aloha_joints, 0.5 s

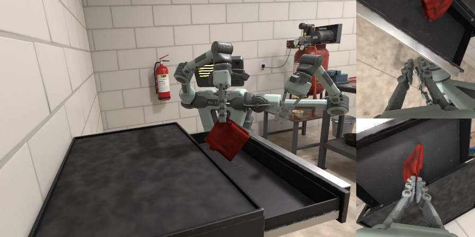R joints 127 -17 -99 38 -62 94 -46, 599 185 1052, 26 8 -96, 95 18 27, 3. L joints 0 89 44 115 117 -99 35, 410 357 1008, 36 -35 -86, -6 -93 35, 13. Torso joints 231. Camera 1367 451 1291, -83 -49 -28, -49 87 -7
[-0.005, 1.562, 0.766, 2.001, 2.050, -1.736, 0.610, 0.11, 2.212, -0.291, -1.735, 0.655, -1.085, 1.633, -0.802, 0.03, 0.231]

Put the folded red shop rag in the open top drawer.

[-0.004, 1.560, 0.766, 2.002, 2.050, -1.737, 0.611, 0.07, 2.175, -0.091, -1.728, 1.037, -1.148, 1.383, -1.106, 0.00, 0.231]
